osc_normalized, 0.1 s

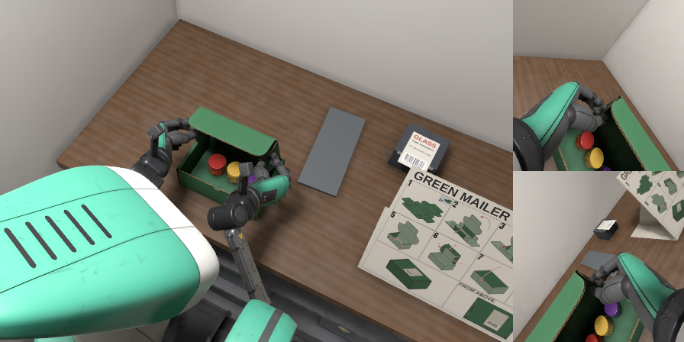R 492 -33 178, 79 47 -39, 44 -88 -18, 3, tips 17 35 124, 26 53 127, 7 54 125, -10 43 56, -22 42 51. L 489 165 176, 81 -45 -37, -40 -89 19, 6, tips 17 -36 125, 26 -57 127, 6 -56 127, -10 -43 56, -22 -42 51. Base. Camera -80 -234 1124, 48 20 -85, 45 -89 5

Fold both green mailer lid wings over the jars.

[-0.031, 0.002, -0.032, 0.000, 0.000, 0.000, 1.00, 0.000, 0.000, 0.000, 0.000, 0.000, 0.000, 0.000, 0.000, 0.000, 0.000, 0.000, 0.000, 0.000, 0.000, 0.000, -0.037, 0.005, -0.029, 0.000, 0.000, 0.000, 1.00, 0.000, 0.000, 0.000, 0.000, 0.000, 0.000, 0.000, 0.000, 0.000, 0.000, 0.000, 0.000, 0.000, 0.000, 0.000, 0.000, 0.000, 0.000]
